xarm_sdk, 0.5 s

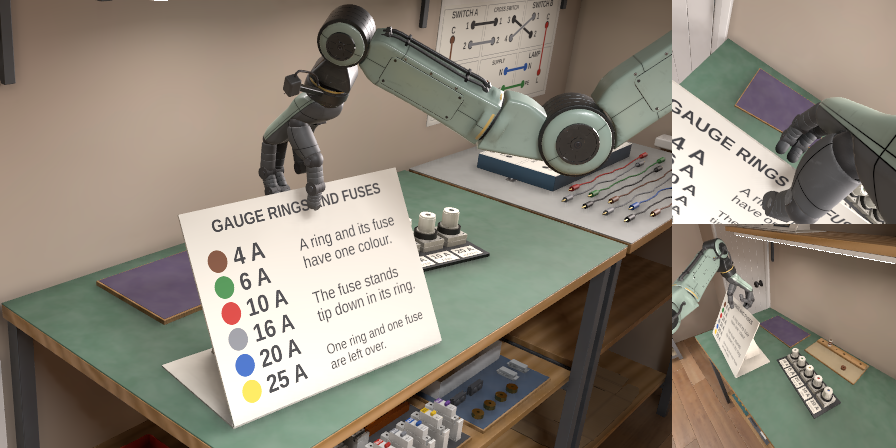R 661 -344 255, -10 24 -97, 34 -90 -26, 50, tips 19 21 148, 31 91 150, 8 91 150, -13 48 80. Base. Camera 1094 805 723, -37 -85 -38, -93 37 8
arm.set_servo_cartesian([661.1, -343.6, 254.8, -164.9, 0.3, 20.5])
arm.set_gripper_position(372)
arm.move_thumb(18.9, 21.3, 148.4)
arm.move_index(30.7, 90.9, 149.5)
arm.move_middle(8.3, 90.6, 149.6)
arm.move_ring(-13.2, 48.1, 79.8)
base.move(0.0, 0.0, 0.0)

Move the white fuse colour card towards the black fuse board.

arm.set_servo_cartesian([663.7, -347.0, 306.8, -175.3, 0.0, 20.2])
arm.set_gripper_position(373)
arm.move_thumb(19.1, 21.1, 148.4)
arm.move_index(30.7, 91.0, 149.5)
arm.move_middle(8.3, 91.0, 149.6)
arm.move_ring(-13.2, 48.4, 79.4)
base.move(-0.2, 0.0, 0.0)
